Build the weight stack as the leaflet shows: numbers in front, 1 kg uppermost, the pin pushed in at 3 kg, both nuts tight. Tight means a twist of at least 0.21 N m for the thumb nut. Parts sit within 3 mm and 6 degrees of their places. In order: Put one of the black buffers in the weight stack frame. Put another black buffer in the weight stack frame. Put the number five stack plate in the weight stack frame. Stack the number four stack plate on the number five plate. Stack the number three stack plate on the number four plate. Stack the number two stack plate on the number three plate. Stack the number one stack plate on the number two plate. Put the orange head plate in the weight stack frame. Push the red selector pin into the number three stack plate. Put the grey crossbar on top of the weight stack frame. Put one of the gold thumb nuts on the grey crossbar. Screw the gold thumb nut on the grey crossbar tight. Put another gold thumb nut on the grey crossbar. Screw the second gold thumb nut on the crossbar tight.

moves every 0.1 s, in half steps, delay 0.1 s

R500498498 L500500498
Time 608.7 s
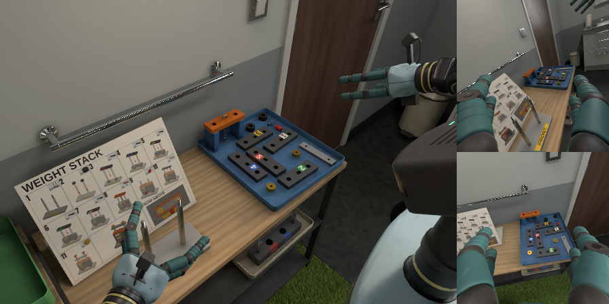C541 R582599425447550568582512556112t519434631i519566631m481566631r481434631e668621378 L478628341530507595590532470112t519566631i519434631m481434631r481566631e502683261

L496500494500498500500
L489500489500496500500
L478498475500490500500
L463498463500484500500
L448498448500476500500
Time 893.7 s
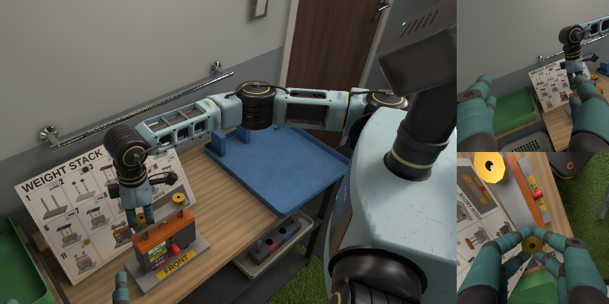C541 R455662374500600500519500402001t520492629i519509629m481507630r481490630e520608415 L452613301449507586583532547112t519566631i519434631m481434631r481566631e529667267

R502500502500618500500
R502500502500580500500
hold
hold
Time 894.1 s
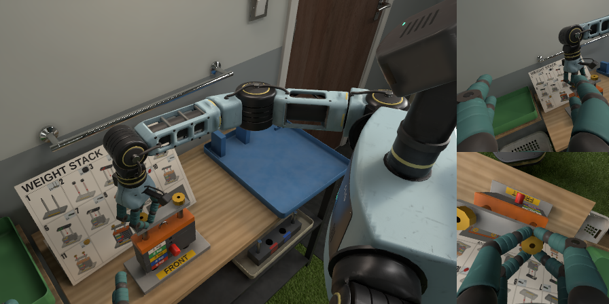C541 R455662374500600501450500413001t520492629i519509629m481507630r481490630e520609415 L452613301449507586583532547112t519566631i519434631m481434631r481566631e529667267

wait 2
Rm500485492r500517492
Rt499504499i500491496m500491495r500511495
Rt499495501i500502500m500503499r500499499
Rt499489502i500510502m500511501r500491501
Rt499489502i500511502m500512501r500490501
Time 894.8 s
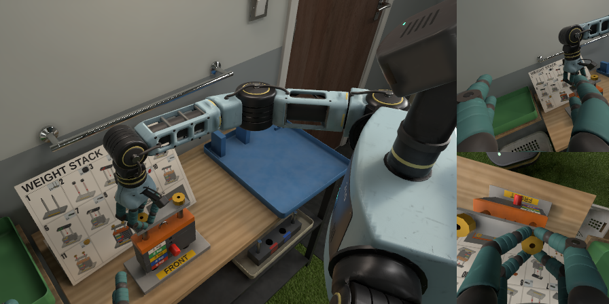C541 R455662374500600501446500416003t520491630i519510630m481509630r481489630e520609415 L452613301449507586582532547112t519566631i519434631m481434631r481566631e529667267

Rt499490501i500511501m500512501r500490501
Rt499496500i500505500m500506500r500495500
Rt500499500i500501500m500501500r500499500
R504500502500496500500t500502500i500499500
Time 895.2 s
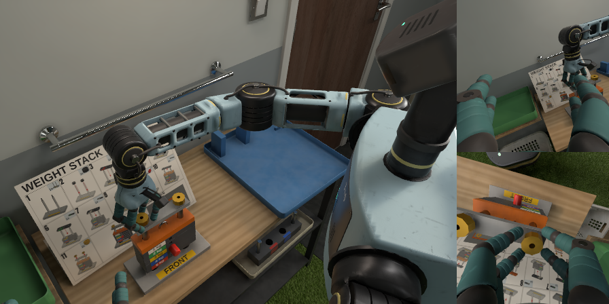C541 R455662374500600501446500416026t518479631i519521631m481521631r481479631e520609414 L452613301449507586583532547112t519566631i519434631m481434631r481566631e529667267

R504500502500466500500
R504500500500430500500t500501500
R504498500500396500500
R504498500500376500500
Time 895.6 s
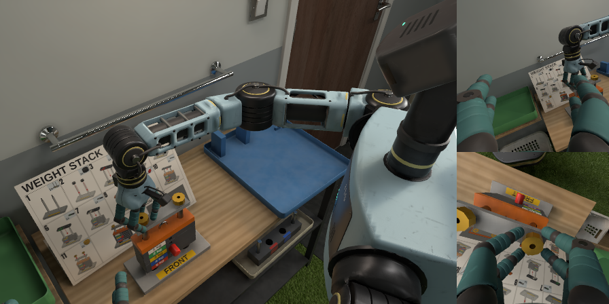C541 R455663374500600500460501408023t518481631i519520631m481520631r481480631e520609415 L452613301449507586583532547112t519566631i519434631m481434631r481566631e529667267

R504498502500364500500
R504498502500360500500
R504498502500360500500
R504498502500360500500
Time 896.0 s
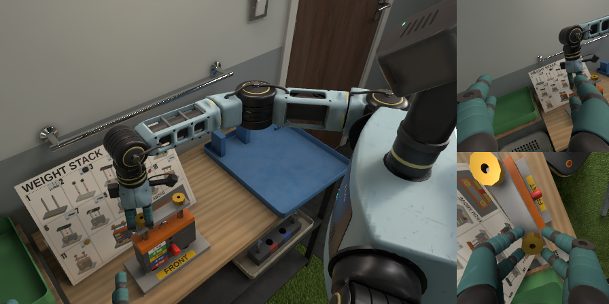C541 R455662374500600500535500406023t518480631i519520631m481520631r481480631e520608415 L452613301449507586583532547112t519566631i519434631m481434631r481566631e529667267

R502498502500360500500
R502500502500360500500
R502500502500360500500
R504500502500360500500
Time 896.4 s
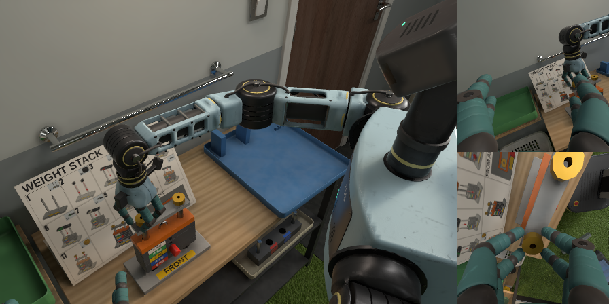C541 R455662374500600500592500462023t518480631i519520631m481520631r481480631e520608415 L452613301449507586583532547112t519566631i519434631m481434631r481566631e529667267

R504498500500360500500
R504498500500360500500
R502498500500358500500
R502498502500358502500
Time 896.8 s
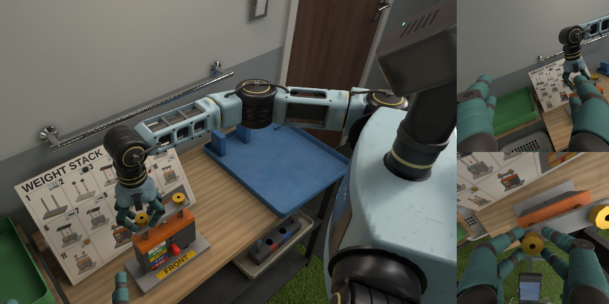C541 R455662374501600500590499543023t518480631i519520631m481520631r481480631e520607415 L452613301449507586583532547112t519566631i519434631m481434631r481566631e529667267

R502498502500360502500
R502498502500360500500
R504498502500360500500
R504500502500360500500
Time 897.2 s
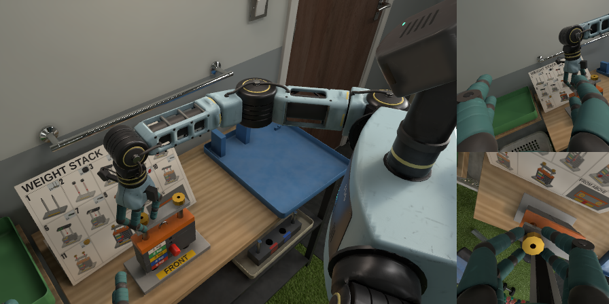C541 R455662374500600501529500596023t518480631i519520631m481520631r481480631e520607415 L452613301449507586583532547112t519566631i519434631m481434631r481566631e529667267

R502500502498360500500
R502500502500360500500
R502498502500360500500
R504498502500360500500
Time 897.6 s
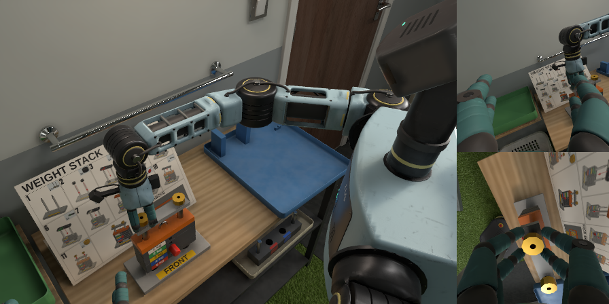C541 R455662374500600500449500586023t518480631i519520631m481520631r481480631e520607415 L452613301449507586583532547112t519566631i519434631m481434631r481566631e529667267

R504498502500360500500
R504498500500362500500
R502498500500370500500
R502498500500388500500
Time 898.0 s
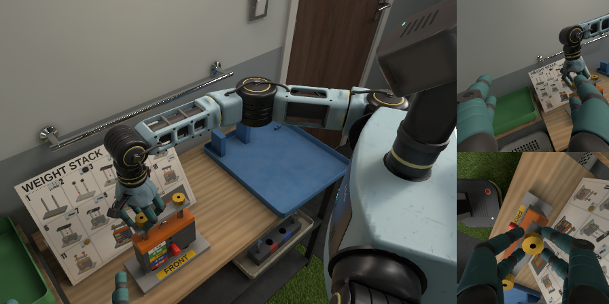C541 R455662374500600500402500521023t518480631i519520631m481520631r481480631e520606415 L452613301449507586583532547112t519566631i519434631m481434631r481566631e529667267

R502500502500424500500
R504500502
hold
hold
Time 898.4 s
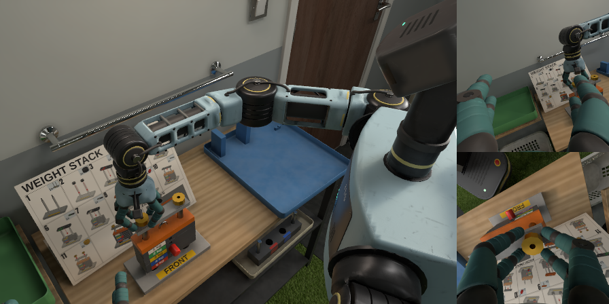C541 R455662374500600500405500470023t518480631i519520631m481520631r481480631e520606415 L452613301449507586583532547112t519566631i519434631m481434631r481566631e529667267

hold
R502498502500504500500t500505500i500495500m500496500r500505500
R502498502500506500500
R502498500500508500500t500505500i500495500m500496500r500505500
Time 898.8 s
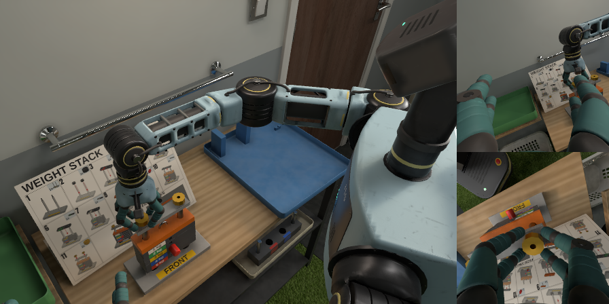C541 R455662374500600500405500470019t518483631i519518631m481518631r481482631e520606415 L452613301449507586583532547112t519566631i519434631m481434631r481566631e529667267

R504498500500510500500t500505500i500495500m500496500r500505500
R504498500500510500500t500505500i500495500m500496500r500505500
R504498502500516500500t500505500i500495500m500496500r500500499
R502498502500540500500t500500499i500495500m500498500r500499500
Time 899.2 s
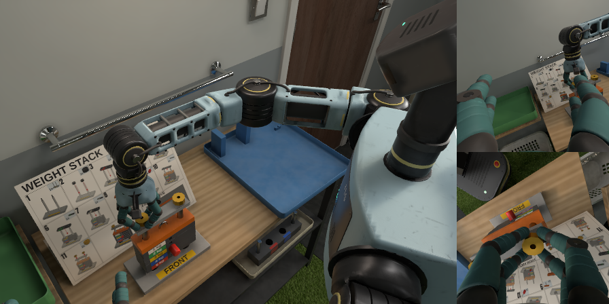C541 R455662374500600500403500475009t518488631i519513631m481514631r481486631e520606415 L452613301449507586583532547112t519566631i519434631m481434631r481566631e529667267

R502500502500572500500t500499500i500494500m500501500
R502500502500604500500i500493500
R504500504500624500500i500496499m500499500r500501500
R504500504500634500500t500505498i500493496m500490497r500508497
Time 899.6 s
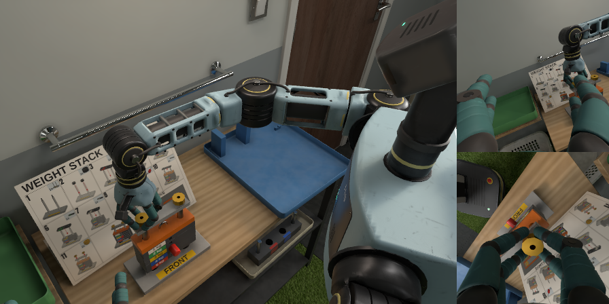C541 R455662374500600500402500518005t519487631i519508632m481516631r481485631e520606415 L452613301449507586583532547112t519566631i519434631m481434631r481566631e529667267

R504500504500638500500t500510495i500486492m500483493r500515493
R504498504500638502500t500512494i500482489m500479490r500519491e502510502
R506498504500638502500m500481491
R506496502500638502500i500484491
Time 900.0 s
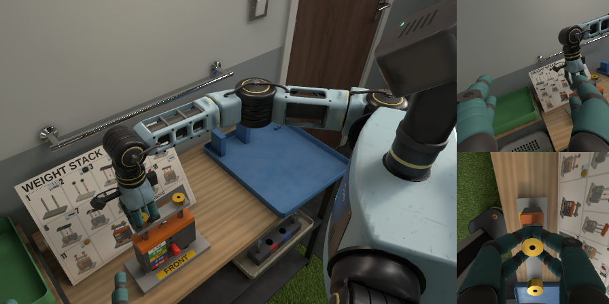C541 R455663374500600500445500584000t519492629i519506630m481511630r481488630e520607415 L452613301449507586583532547112t519566631i519434631m481434631r481566631e529667267

R506496502500638500500m500483492
R506496500500638500500
R506496500500638500500t500508497
R506496500500638500500
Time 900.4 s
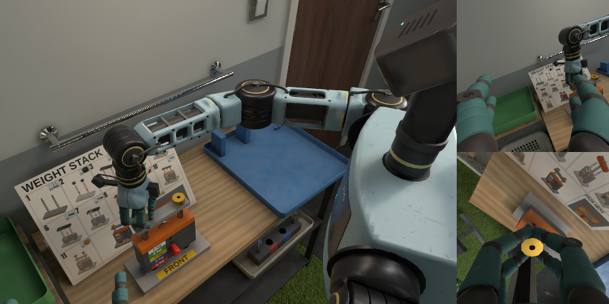C541 R455663374500600500523500597000t519492629i519506630m481511630r481488630e520608415 L452613301449507586583532547112t519566631i519434631m481434631r481566631e529667267

R506496500500638502500
R506496500500638502500
R506496498500638502500
R504496498500638500500
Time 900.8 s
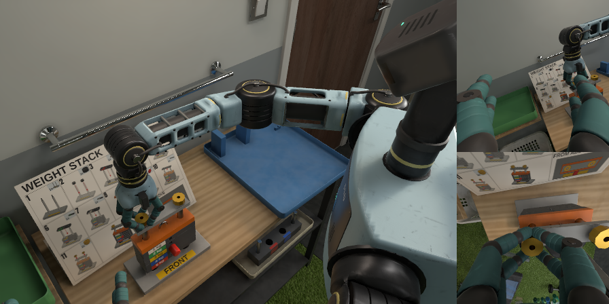C541 R455663374500600500587500550000t519492629i519506630m481511630r481488630e520608415 L452613301449507586583532547112t519566631i519434631m481434631r481566631e529667267

R504496498500638500500
R504496498500638500500
R502496498500638500500
R502496500500640500500
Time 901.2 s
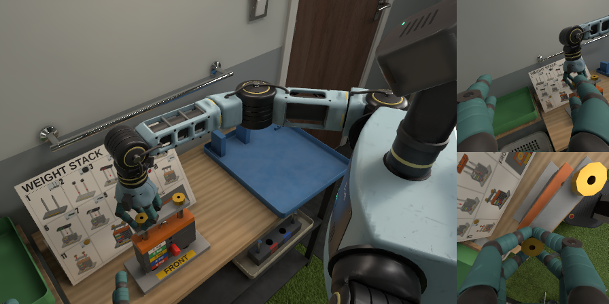C541 R456663374500600500596500471000t519492629i519506630m481511630r481488630e520608415 L452613301449507586583532547112t519566631i519434631m481434631r481566631e529667267

R502496500500640500500
R502496500500638500500
R502496500500638500500
R500496500500638500500
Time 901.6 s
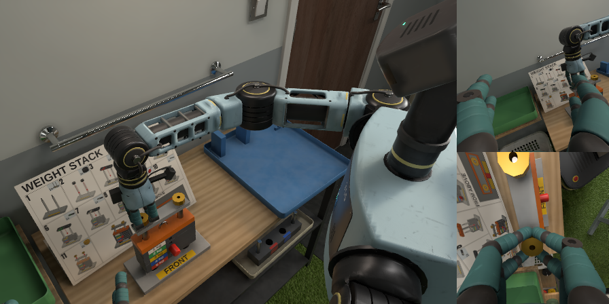C541 R456663374500600500544500410000t519492629i519506630m481511630r481488630e520609415 L452613301449507586582532547112t519566631i519434631m481434631r481566631e529667267

R500496502500636502500
R500496502500628502500
R502496502500610502500
R502496502498574500500
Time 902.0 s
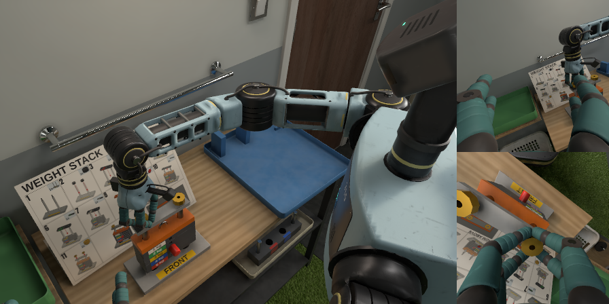C541 R456663374500600501468501405000t519492629i519506630m481511630r481488630e520609415 L452613301449507586582532547112t519566631i519434631m481434631r481566631e529667267

R502496504498538500500
hold
hold
hold
